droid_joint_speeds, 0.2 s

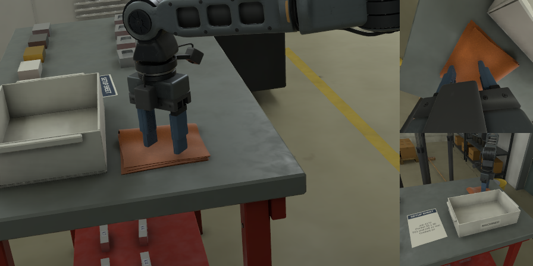R joints 17 86 93 59 -88 -85 -79, 799 -495 887, 0 0 -100, 4 -100 0, 55. Torso joints 299. Camera 1514 143 1345, -71 -56 -42, -58 81 -8

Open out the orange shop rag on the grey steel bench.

[-0.32, 0.18, -0.01, 0.59, -0.11, -0.11, -0.22, 0.42, 0.002]
